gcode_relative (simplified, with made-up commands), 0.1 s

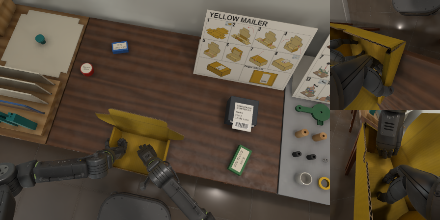R 421 -40 794, 1 1 -100, 68 74 1, 32, tips 14 21 103, 18 63 105, 3 67 105, -10 67 102, -23 68 92. L 454 102 819, 68 43 -59, 4 78 62, 37, tips 10 -12 104, 14 -65 105, 3 -58 104, -10 -56 102, -23 -58 92. Base. Camera 342 -141 1830, 28 6 -96, 20 -98 0

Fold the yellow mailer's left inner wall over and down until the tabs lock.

T1 G91 G1 X0.0 Y0.0 Z0.0 A0.0 B0.0 C0.0 S39.8
T2 G91 G1 X0.0 Y0.0 Z0.0 A0.0 B0.0 C0.0 S20.2
T2 M100 (thumb) -0.1 -1.7 -0.7
T2 M100 (index) 0.0 1.3 -0.6
